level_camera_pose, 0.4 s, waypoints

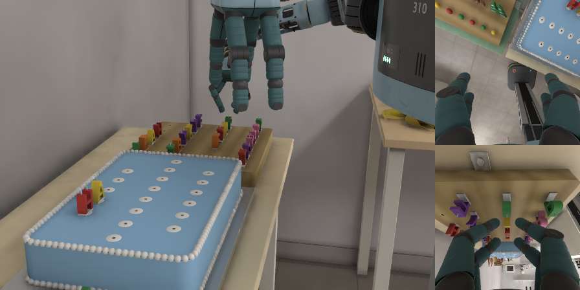R 31 355 1409, -12 81 -58, 98 0 -21, 23, tips 18 -19 131, 19 20 131, -19 19 131, -19 -19 131. L 30 129 610, 0 100 0, -20 0 98, 112, tips 19 66 131, 19 -66 131, -19 -66 131, -19 66 131. Base. Camera 1314, 0 31 95, 100 -1 0
R508589602488581442598500479023t500500500i500500500m500500500r500500500 L507532402500600500480500598112t500500500i500500500m500500500r500500500 B500500500

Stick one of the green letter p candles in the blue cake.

R507595602488581442598500479013t501505500i500495500m500496500r500504500 L507532403500600500480500598112
